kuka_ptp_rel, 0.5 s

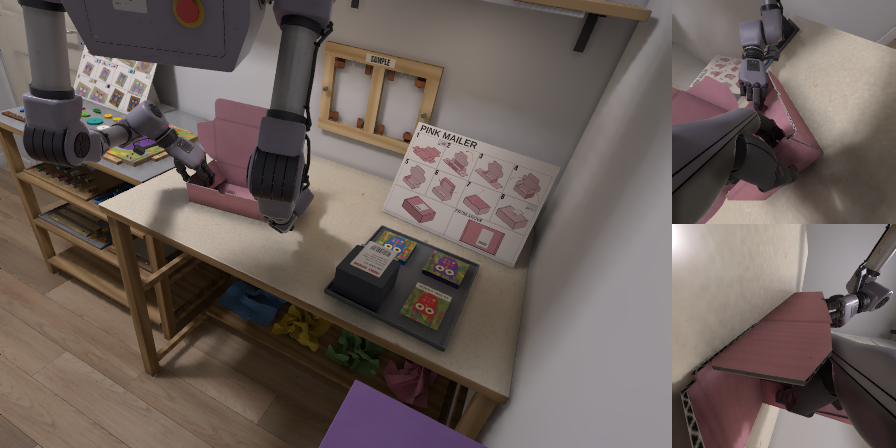R joints -36 -4 82 -66 33 -24, 284 -145 34, 85 -13 -52, 18 98 3, 0, tips 11 39 123, 21 50 125, 5 51 125, -12 43 56, -28 40 51. L joints -15 5 92 -134 77 63, 296 95 47, 24 -7 -97, 22 98 -1, 36, tips 19 -36 125, 24 -87 126, 5 -86 126, -11 -39 67, -27 -37 59. Torso joints 692. Base. Camera -766 -271 676, 82 -6 -56, 1 -99 12

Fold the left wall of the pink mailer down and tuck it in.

R: PTP_REL {A1 -0.07, A2 0.08, A3 0.08, A4 0.04, A5 -0.01, A6 0.03}
L: PTP_REL {A1 -2.09, A2 -1.93, A3 1.01, A4 -2.93, A5 -4.52, A6 -4.07}
L: GRIP(41.7)
L: SET_index({index_x 0.7, index_y -8.2, index_z -3.1})
L: SET_middle({middle_x 0.0, middle_y -7.2, middle_z -1.6})
